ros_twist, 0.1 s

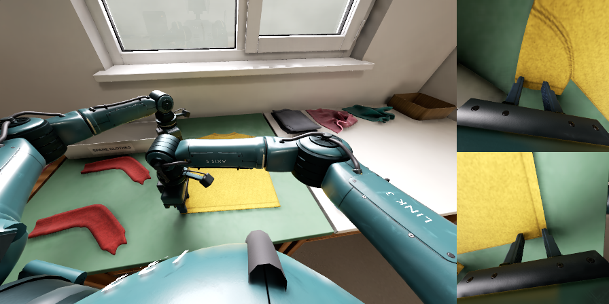R 319 186 15, 1 1 -100, -97 -23 -1, 36. L 541 313 14, 0 0 -100, -69 -72 0, 36. Base. Head 10 43. Camera 110 14 441, 72 13 -68, 17 -99 0

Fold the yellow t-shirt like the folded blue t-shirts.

right_twist: {linear: {x: 0.000, y: 0.000, z: 0.004}, angular: {x: 0.00, y: 0.00, z: 0.00}}
right_gripper: {position: 0.036}
left_twist: {linear: {x: 0.000, y: 0.000, z: 0.000}, angular: {x: 0.00, y: 0.00, z: 0.00}}
left_gripper: {position: 0.036}
cmd_vel: {linear: {x: 0.000, y: 0.000}, angular: {z: 0.00}}
head: {pan: 0.00, tilt: 0.00}
